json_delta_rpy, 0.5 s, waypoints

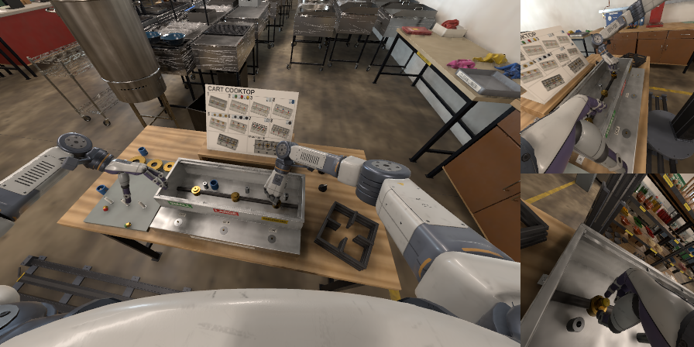R 501 -73 863, 0 0 -100, -90 44 0, 14, tips 15 26 124, 15 67 125, 7 42 72, -10 40 65, -21 39 58. L 442 391 1012, -44 -23 -87, -47 88 0, 96, tips 15 12 123, 21 -106 124, 4 -106 125, -13 -107 122, -28 -104 102. Base. Head 0 52. Camera 126 0 1524, 62 0 -79, 0 -100 0

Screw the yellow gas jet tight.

{"right": {"position": {"x": -0.7, "y": -0.5, "z": 0.1}, "rotation": {"roll": -0.4, "pitch": 0.1, "yaw": 54.7}, "grip": 0.07, "thumb": {"thumb_x": -0.1, "thumb_y": 6.1, "thumb_z": 0.7}, "index": {"index_x": 1.0, "index_y": -4.0, "index_z": 1.0}, "middle": {"middle_x": -0.7, "middle_y": 1.5, "middle_z": 2.9}, "ring": {"ring_x": 0.1, "ring_y": 0.2, "ring_z": 1.3}, "little": {"little_x": 0.7, "little_y": 0.0, "little_z": 1.7}}, "left": {"position": {"x": -0.3, "y": -0.1, "z": 0.1}}, "base": {"forward": 0.1, "left": 0.1, "turn_left": 0.0}}
